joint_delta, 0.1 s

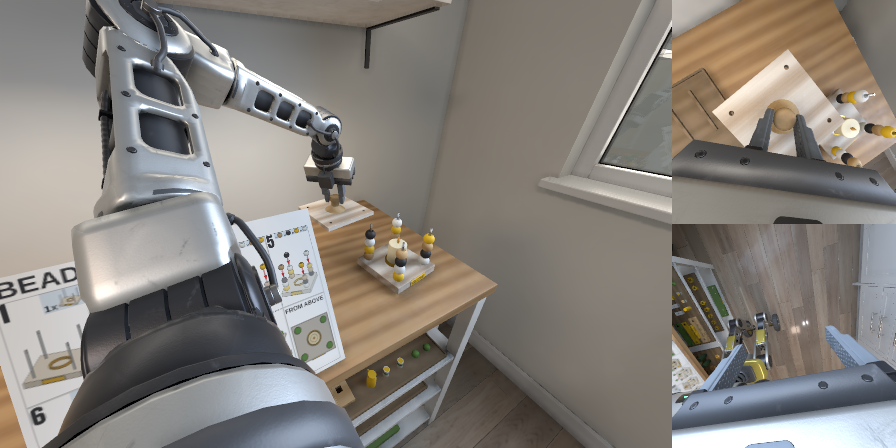R joints 6 138 21 91 -38 109 -163, 305 -351 446, 0 0 -100, 0 -100 0, 110. L joints 6 128 -33 96 -68 47 40, 363 611 205, 29 29 -91, 72 -69 0, 29. Torso joints 368. Base. Head 62 30. Camera 83 80 466, 41 77 -50, 88 -47 0

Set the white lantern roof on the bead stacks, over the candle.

R500500500500500500500500 L476503525503496500521482 E499500
